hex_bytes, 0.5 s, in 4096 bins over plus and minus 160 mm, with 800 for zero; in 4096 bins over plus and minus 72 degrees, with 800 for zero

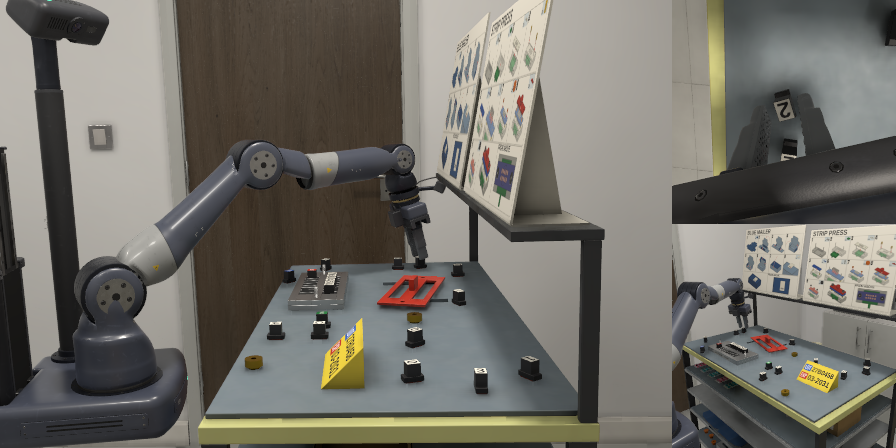R 182 296 1504, 23 97 8, 30 0 -95, 28. Base. Camera 342, -1 15 99, 100 4 0

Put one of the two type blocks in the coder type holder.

7DB80287C800800800BFC800800800
